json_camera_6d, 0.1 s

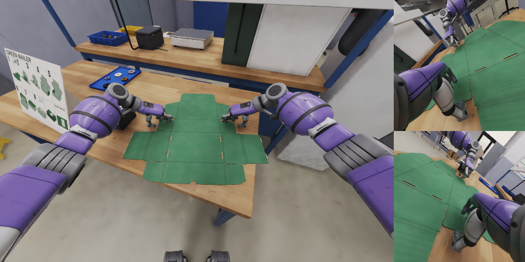R 168 -27 628, -14 61 78, -97 -25 3, 30, tips 16 16 107, 16 78 108, 6 43 74, -10 40 66. L -168 -28 630, 14 61 78, -97 25 -2, 31, tips 16 -15 107, 16 -78 107, 6 -44 74, -10 -40 66. Base. Head 0 50. Camera 476, 0 -64 -77
{"right": {"position": [0.168, -0.027, 0.628], "rotation": [-0.214, 0.747, -0.630, -0.967, -0.254, 0.028], "gripper": 0.030, "thumb": [0.016, 0.016, 0.107], "index": [0.016, 0.078, 0.108], "middle": [0.006, 0.043, 0.074], "ring": [-0.010, 0.040, 0.066]}, "left": {"position": [-0.168, -0.028, 0.630], "rotation": [0.207, 0.751, -0.627, -0.969, 0.248, -0.022], "gripper": 0.031, "thumb": [0.016, -0.015, 0.107], "index": [0.016, -0.078, 0.107], "middle": [0.006, -0.044, 0.074], "ring": [-0.010, -0.040, 0.066]}, "base": [0.000, 0.000, 0.000], "head": [0.000, 0.873]}

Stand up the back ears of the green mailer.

{"right": {"position": [0.166, -0.024, 0.632], "rotation": [-0.231, 0.744, -0.627, -0.963, -0.267, 0.038], "gripper": 0.030, "thumb": [0.015, 0.015, 0.107], "index": [0.016, 0.078, 0.108], "middle": [0.006, 0.043, 0.074], "ring": [-0.010, 0.040, 0.066]}, "left": {"position": [-0.167, -0.028, 0.638], "rotation": [0.189, 0.754, -0.629, -0.972, 0.235, -0.012], "gripper": 0.031, "thumb": [0.016, -0.016, 0.107], "index": [0.016, -0.078, 0.107], "middle": [0.007, -0.044, 0.074], "ring": [-0.010, -0.040, 0.066]}, "base": [0.000, 0.000, 0.000], "head": [0.000, 0.872]}
